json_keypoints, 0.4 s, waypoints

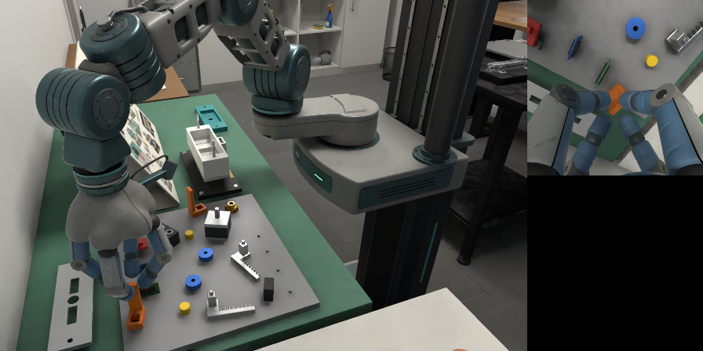R 579 289 937, 0 0 -100, 25 97 0, 21, tips 0 -20 158, 20 0 157, 0 20 158, -20 0 157. Base. Camera 545 741 1359, -30 -80 -53, -93 36 -1
{"arm": {"points": [579.0, 288.5, 1056.8, 574.1, 269.0, 936.7, 584.3, 308.8, 936.8], "thumb": [0.0, -20.2, 157.8], "index": [20.1, 0.0, 157.4], "middle": [0.0, 20.0, 157.5], "ring": [-20.2, 0.0, 157.5]}, "base": [0.0, 0.0, 0.000]}

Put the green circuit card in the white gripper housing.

{"arm": {"points": [578.9, 289.9, 1045.3, 575.7, 277.6, 925.3, 582.1, 301.4, 925.2], "thumb": [0.0, -10.7, 157.8], "index": [15.2, 0.0, 157.1], "middle": [0.0, 12.0, 157.5], "ring": [-15.2, 0.0, 157.1]}, "base": [0.1, 0.0, 0.001]}
